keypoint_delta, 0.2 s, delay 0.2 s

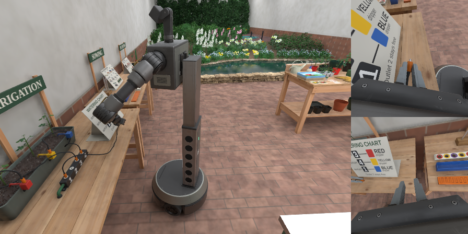R -386 508 1729, -71 69 -16, -22 0 98, 24. L -479 748 1289, -6 65 76, 95 26 -15, 14. Base. Camera 831, -1 48 88, 100 3 0

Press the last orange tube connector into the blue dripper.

R500500500 L496421480453492503484488502 B500500500
